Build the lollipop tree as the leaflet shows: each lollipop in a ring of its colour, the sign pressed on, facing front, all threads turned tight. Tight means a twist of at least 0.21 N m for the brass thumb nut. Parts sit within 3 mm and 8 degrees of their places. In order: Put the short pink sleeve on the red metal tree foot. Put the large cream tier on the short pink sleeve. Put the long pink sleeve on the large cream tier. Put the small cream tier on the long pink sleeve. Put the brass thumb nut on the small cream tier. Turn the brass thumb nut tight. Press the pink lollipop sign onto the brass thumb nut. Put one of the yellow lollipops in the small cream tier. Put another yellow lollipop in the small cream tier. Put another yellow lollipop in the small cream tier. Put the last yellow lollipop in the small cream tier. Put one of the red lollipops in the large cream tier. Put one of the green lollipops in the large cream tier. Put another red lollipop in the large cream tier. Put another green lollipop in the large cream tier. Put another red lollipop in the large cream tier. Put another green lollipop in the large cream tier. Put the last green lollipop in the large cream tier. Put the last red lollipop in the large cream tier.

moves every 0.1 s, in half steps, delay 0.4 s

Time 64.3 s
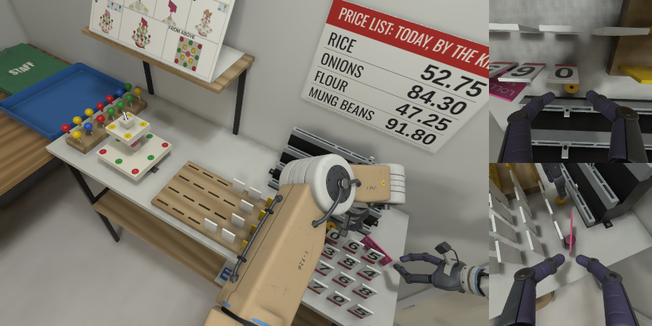C551 R631668315465581547580500560017t500483646i500516647e677580239 L594674346509599514410502543049t500533646i500467647e541581313

hold
L497496496
hold
hold
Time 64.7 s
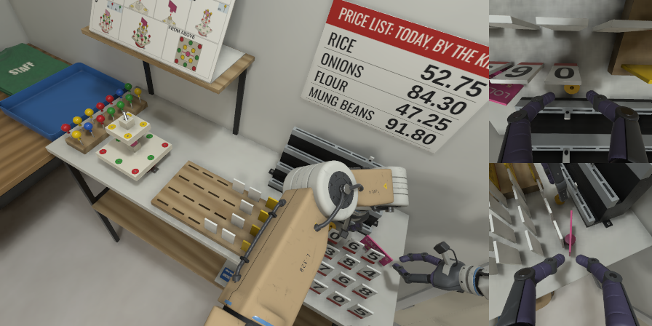C551 R631669315465581547580500560017t500483646i500516647e676580239 L595676346508598516409500542049t500533646i500467647e544585312

hold
hold
R498496499 L495498497
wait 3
R489516510t500504500i500494500
R480532519
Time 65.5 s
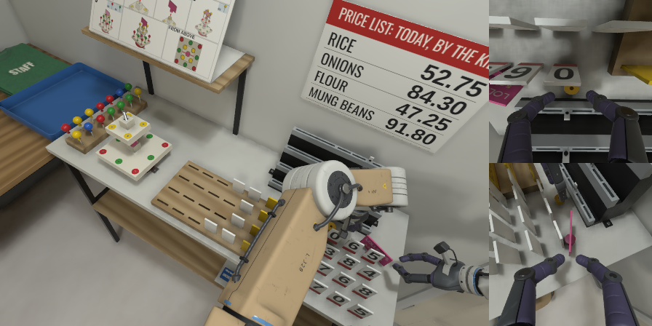C551 R631669315465581547580500560017t500483646i500516647e676580239 L594676346508598516409500542049t500533646i500467647e543585312

R481532518t500504501i500494500
R489518510t500504500i500494499
Rt500505500i500494500
R498498499t500506500i500495500
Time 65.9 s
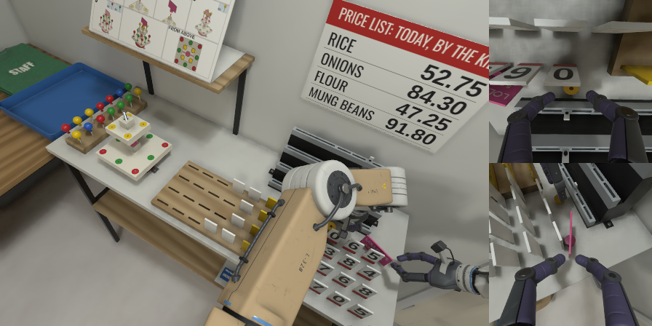C551 R630671316465581547580500560012t500485646i500514647e676581240 L594676346508598516409500542049t500533646i500467647e543585312

Rt500501500i500499500
Rt500516491i500475485
Rt500531478i500456463
Rt500539467i500449445
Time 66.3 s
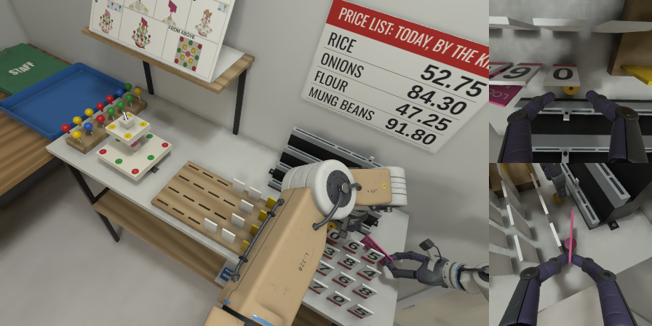C551 R628675319465581547580500560002t500490646i500508647e673585243 L594676346508598516409500542049t500533646i500467647e543585312

Rt500538469i500449447
R502496496t500537470
R506494496t500536471
R519494493i500449447
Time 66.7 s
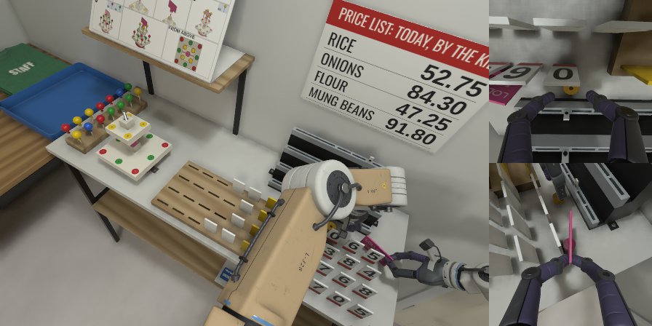C551 R628675319465581547580500560000t500493645i500506646e673585243 L594676347508598516409500542049t500533646i500467647e543585312

R532494488
R542496486
R542498486
R531498490
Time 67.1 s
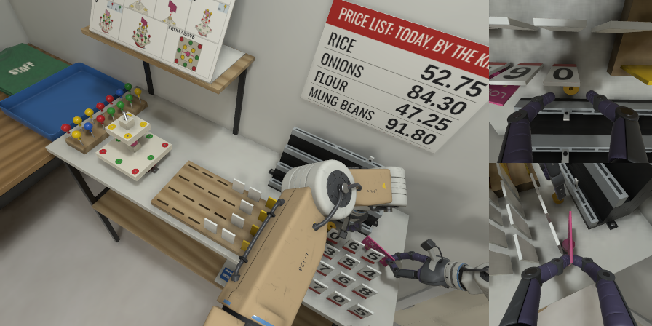C551 R629674319465581547580500560000t500493644i500506646e673585243 L594676346508598516409500542049t500533646i500467647e543585312

R516500494
R506500496
hold
R499498497
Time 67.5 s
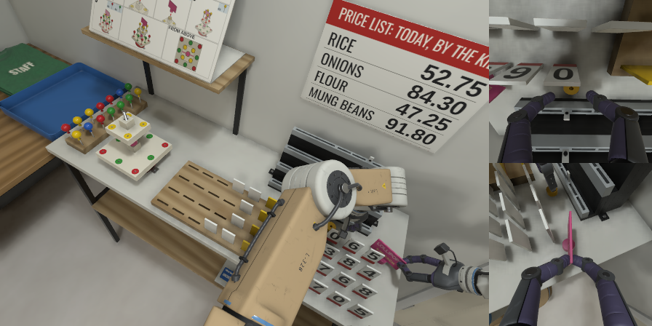C551 R637674316465581547580500559000t500493644i500506646e677585239 L594676346508598516409500542049t500533646i500467647e543585312

hold
hold
Rt500521488i500467478
Rt500500501i500499500
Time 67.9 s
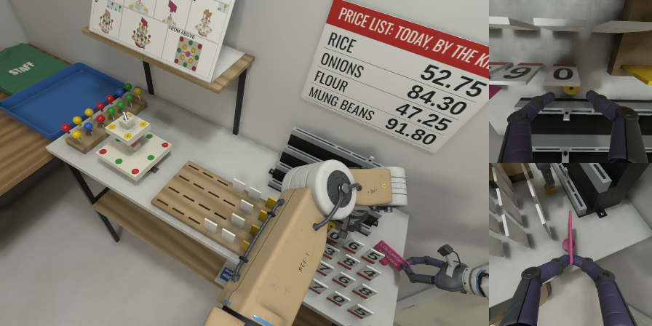C551 R638675316465581547580500560000t500493644i500506646e679585238 L594676346508598516409500542049t500533646i500467647e543585312

Rt500498500i500502500
Rt500497500i500503500
Rt500493499i500508499
Rt500491500i500509500
Rt500495501i500506500
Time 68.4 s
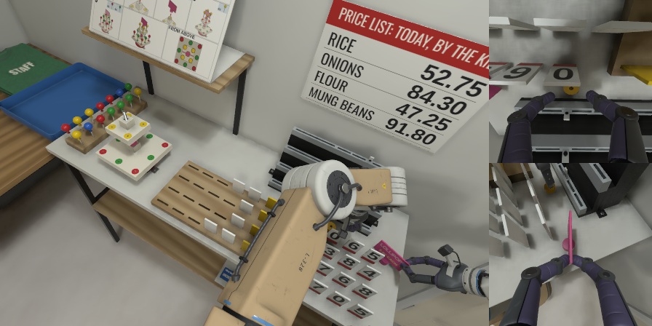C551 R638675316465581547580500560000t500492645i500507646e679585238 L594676346508598516409500542049t500533646i500467647e543585312

hold
R494498504503500504500
R483502512508500506500
R477504520511500510500
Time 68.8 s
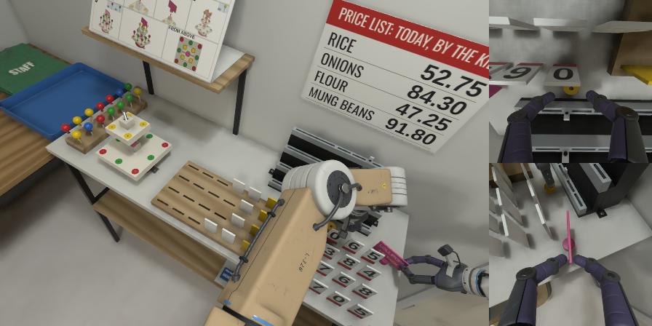C551 R638675316465581547580500560013t500485645i500514646e679585238 L594676346508598516409500542049t500533646i500467647e543585312

R475504521511500510500
R478502519512500508500
R481502513510500507500
R488500508
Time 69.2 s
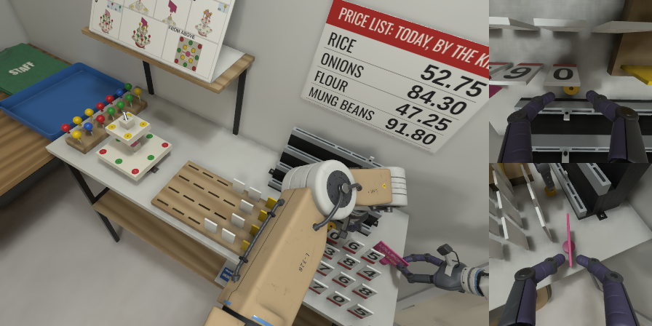C551 R637675317463579549580500560017t500483646i500516646e679587239 L594676346508598516409500542049t500533646i500467647e543585312

R494498504504500502500
hold
hold
hold
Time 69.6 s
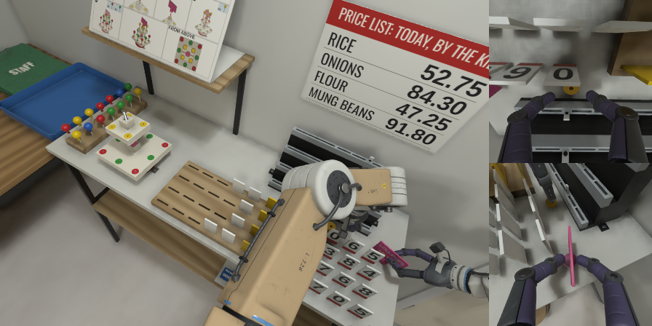C551 R633676322459573555580500560017t500483646i500516646e678592240 L594676346508598516409500542049t500533646i500467647e543585312

R497498501t500504500i500496500 L497514501t500495500i500505500
R496498503 L498532504
R496498503t500505500 L500536504t500495500i500506500
R497496501t500505500i500496500 L499528502t500495500i500506500
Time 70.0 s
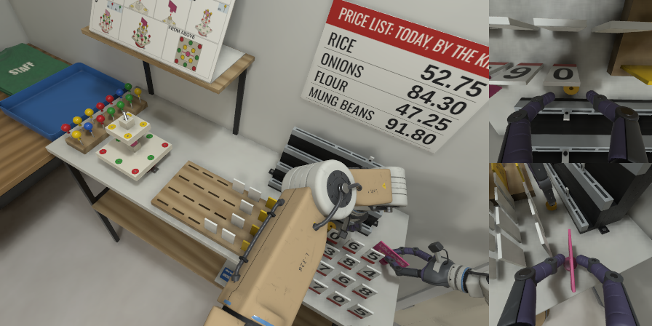C551 R632676323458572556580500560017t500483646i500516646e678593240 L594676346508598516409500542049t500533646i500467647e543585312

Rt500504500i500496500 L500516500500500500500t500495500i500506500
Rt500505500i500496500 L498510499t500495500i500506500
Rt500505500i500496500 Lt500495500i500506500
Rt500501500i500499500 Lt500495500i500506500
